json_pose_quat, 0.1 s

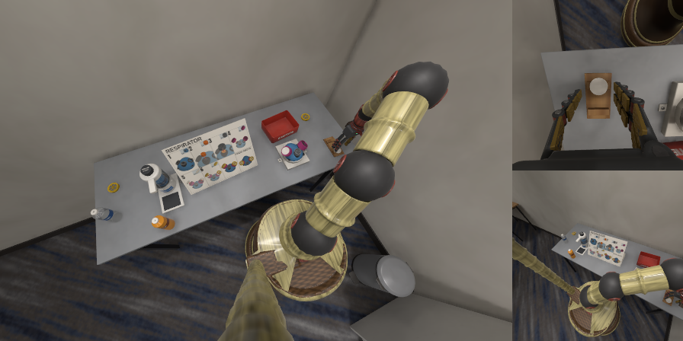R 451 -459 68, 0 0 -100, -14 99 0, 68. Base. Camera 35 170 936, 40 -10 -91, -25 -97 0
{"arm": {"position": [0.451, -0.459, 0.068], "rotation": [0.000, -0.069, 0.998, -0.001], "gripper": 0.068}, "base": [0.000, 0.000, 0.000]}

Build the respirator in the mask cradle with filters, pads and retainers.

{"arm": {"position": [0.451, -0.458, 0.064]}}
